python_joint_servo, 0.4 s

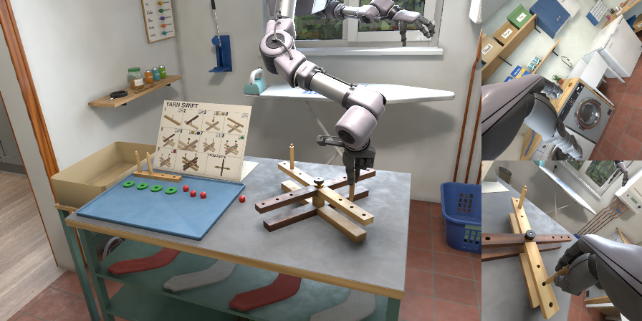R joints -1 52 64 90 -88 -116, 286 -556 183, 0 2 -100, 1 100 2, 6, tips 15 37 123, 21 58 125, 5 58 124, -12 43 56, -28 39 51. L joints -32 61 139 13 -36 27, 419 318 436, 42 2 -91, -80 47 -36, 96, tips 15 12 123, 26 -105 124, 5 -106 125, -16 -106 122, -40 -102 103. Torso joints 730. Base. Camera 403 -1546 691, -38 83 -41, 92 38 -7
right.servo_j([-0.024, 0.901, 1.121, 1.574, -1.543, -2.025])
right.gripper.move(0.006)
right.move_thumb(0.015, 0.037, 0.123)
right.move_index(0.021, 0.058, 0.125)
right.move_middle(0.005, 0.058, 0.124)
right.move_ring(-0.012, 0.043, 0.056)
right.move_little(-0.028, 0.039, 0.051)
left.servo_j([-0.555, 1.062, 2.421, 0.219, -0.623, 0.479])
left.gripper.move(0.096)
left.move_thumb(0.015, 0.012, 0.123)
left.move_index(0.026, -0.105, 0.124)
left.move_middle(0.005, -0.106, 0.125)
left.move_ring(-0.016, -0.106, 0.122)
left.move_little(-0.040, -0.102, 0.103)
torso.move(0.730)
base.move(0.000, 0.000, 0.000)

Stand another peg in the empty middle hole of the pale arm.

right.servo_j([0.066, 0.827, 0.987, 1.480, -1.568, -2.098])
right.gripper.move(0.000)
right.move_thumb(0.016, 0.049, 0.119)
right.move_index(0.020, 0.050, 0.122)
right.move_middle(0.005, 0.051, 0.122)
right.move_little(-0.027, 0.040, 0.051)
left.servo_j([-0.556, 1.063, 2.421, 0.219, -0.621, 0.481])
